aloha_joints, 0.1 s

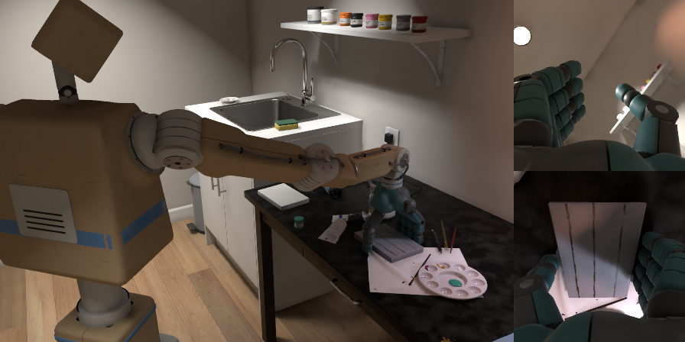R joints 47 47 26 36 -83 16, 566 -640 776, 1 -1 -100, 70 -71 1, 136, tips 0 -83 181, 43 79 184, 14 79 184, -14 79 184, -43 79 184. L joints 29 20 52 -14 91 88, 595 235 1091, 16 -55 82, 1 -83 -56, 55, tips 0 42 181, 43 -39 184, 14 -39 184, -14 -39 184, -43 -39 184. Torso joints 490. Camera -755 -709 1525, 87 33 -37, 33 -94 -5
[0.510, 0.355, 0.912, -0.239, 1.583, 1.532, 0.35, 0.000, 0.042, 0.181, 0.043, -0.039, 0.184, 0.014, -0.039, 0.184, -0.014, -0.039, 0.184, -0.043, -0.039, 0.184, 0.817, 0.813, 0.447, 0.629, -1.450, 0.278, 0.87, 0.000, -0.083, 0.181, 0.043, 0.079, 0.184, 0.014, 0.079, 0.184, -0.014, 0.079, 0.184, -0.043, 0.079, 0.184, 0.490]

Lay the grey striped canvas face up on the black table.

[0.510, 0.355, 0.913, -0.238, 1.583, 1.532, 0.35, 0.000, 0.043, 0.181, 0.043, -0.039, 0.184, 0.014, -0.039, 0.184, -0.014, -0.039, 0.184, -0.043, -0.039, 0.184, 0.812, 0.813, 0.456, 0.629, -1.448, 0.282, 0.74, 0.000, -0.072, 0.181, 0.043, 0.068, 0.184, 0.014, 0.068, 0.184, -0.014, 0.068, 0.184, -0.043, 0.068, 0.184, 0.490]
